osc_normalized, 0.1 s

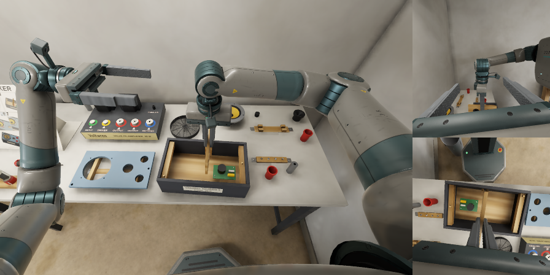R 511 -60 207, 0 -1 -100, 21 98 -1, 8. L 539 119 441, -14 -99 -7, -98 13 13, 128. Base. Camera 131 -7 724, 61 -7 -79, -11 -99 0

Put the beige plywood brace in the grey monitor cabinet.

[-0.003, 0.002, 0.000, 0.000, 0.000, 0.000, 1.00, 0.000, 0.000, 0.000, 0.000, 0.000, 0.000, -1.00, 0.000, 0.000, 0.000]
